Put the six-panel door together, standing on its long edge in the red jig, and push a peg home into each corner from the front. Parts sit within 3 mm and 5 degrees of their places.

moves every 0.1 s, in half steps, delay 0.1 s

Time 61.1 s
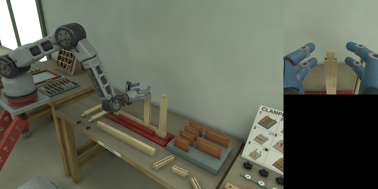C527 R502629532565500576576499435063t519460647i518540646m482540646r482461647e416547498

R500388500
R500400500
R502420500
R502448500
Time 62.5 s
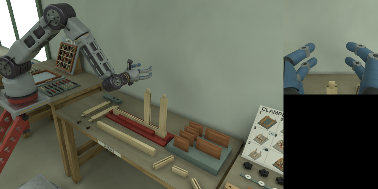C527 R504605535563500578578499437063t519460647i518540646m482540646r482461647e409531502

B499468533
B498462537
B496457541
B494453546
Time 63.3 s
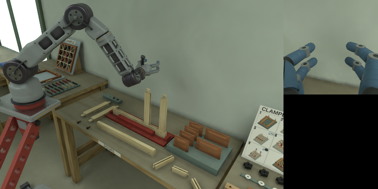C527 R516605559542500591591499458063t519460647i518540646m482540646r482461647e431531504

B480435562
B475433564
B471432566
B468432567
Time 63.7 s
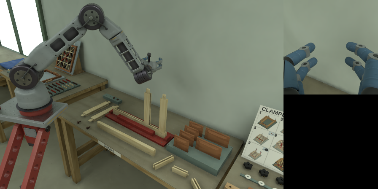C527 R519605573525500597597499475063t519460647i518540646m482540646r482461647e445531504

B464434567
B460436566
B458438566
B456441565
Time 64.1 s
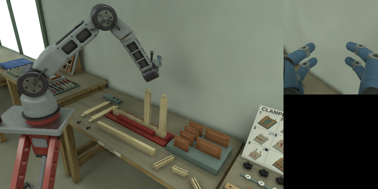C527 R516605583503500600600499497063t519460647i518540646m482540646r482461647e461531499

B455446564
B454450562
B454454560
B455459557
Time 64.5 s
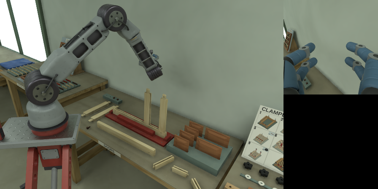C527 R509605587487500599599499513063t519460647i518540646m482540646r482461647e467531495

B456464553
B458469549
B461473545
B465477541
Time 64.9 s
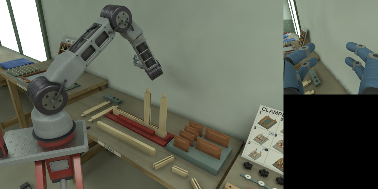C527 R498605586470500595595499530063t519460647i518540646m482540646r482461647e473531487

B469481537
B473484532
B477488527
B482491521
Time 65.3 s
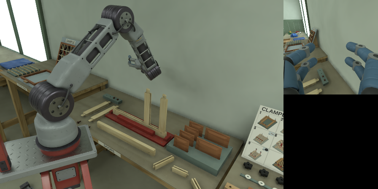C527 R490605584460500592592499540063t519460647i518540646m482540646r482461647e474531483

B487493515
B491496509
B496499504
hold
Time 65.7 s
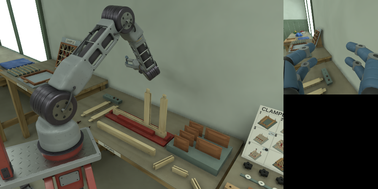C527 R486605582456500590590499544063t519460647i518540646m482540646r482461647e475531481

hold
hold
hold
hold
R480528499489508509500
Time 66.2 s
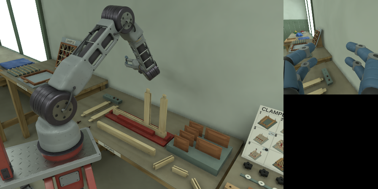C527 R486605582456500590590499544063t519460647i518540646m482540646r482461647e475531482

R458556499479516517500
R442574500469522520500
R440582500465524518500
R434586500461524513500
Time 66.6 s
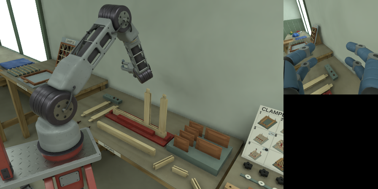C527 R478617582467511594594516531063t519460647i518540646m482540646r482461647e468529485

R434588502457524511500
R434586502455524507500
R436586502454522503500
R436584502452522501500
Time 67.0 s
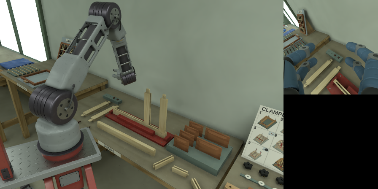C527 R464637582481537591595529508063t519460647i518540646m482540646r482461647e455527491

R436584502452522499500
R436586504450520499500
R436586504450520499500
R438586504450522499500
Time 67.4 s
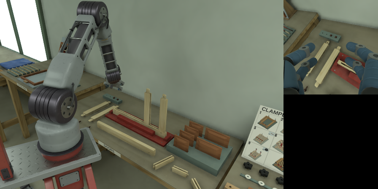C527 R451656583494567574595527483063t519460647i518540646m482540646r482461647e441529498

R436586504450522499500
R438586504450522501500
R440584504450524501500
R441584506450526503500
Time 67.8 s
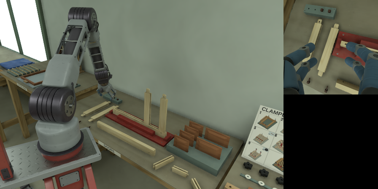C527 R439672583502587550591519463063t519460647i518540646m482540646r482461647e431536505

R439584506449526507500
R442584504449526511500
R448584502453524513500
R466576502469518510500
